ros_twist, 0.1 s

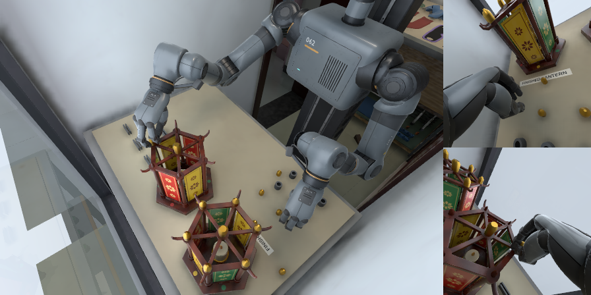R 705 -85 224, 15 10 -98, 89 42 18, 0, tips 13 44 119, 23 45 120, 6 67 127, -14 43 57. L 497 274 87, 0 -1 -100, -90 -43 0, 13, tips 16 -32 123, 25 -62 124, 6 -62 125, -13 -40 66. Base. Camera 827 353 748, -39 -47 -79, -80 60 4

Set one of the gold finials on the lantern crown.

right_twist: {linear: {x: 0.000, y: -0.002, z: 0.041}, angular: {x: 0.00, y: 0.00, z: 0.00}}
right_gripper: {position: 0.000}
right_thumb: {thumb_x: -0.002, thumb_y: -0.014, thumb_z: 0.019}
right_index: {index_x: 0.000, index_y: 0.007, index_z: 0.009}
right_middle: {middle_x: 0.000, middle_y: 0.000, middle_z: 0.000}
right_ring: {ring_x: 0.000, ring_y: 0.000, ring_z: 0.000}
left_twist: {linear: {x: 0.000, y: 0.000, z: 0.000}, angular: {x: 0.00, y: 0.00, z: 0.00}}
left_gripper: {position: 0.013}
left_thumb: {thumb_x: 0.000, thumb_y: 0.000, thumb_z: 0.000}
left_index: {index_x: 0.000, index_y: 0.000, index_z: 0.000}
left_middle: {middle_x: 0.000, middle_y: 0.000, middle_z: 0.000}
left_ring: {ring_x: 0.000, ring_y: 0.000, ring_z: 0.000}
cmd_vel: {linear: {x: 0.000, y: 0.000}, angular: {z: 0.00}}
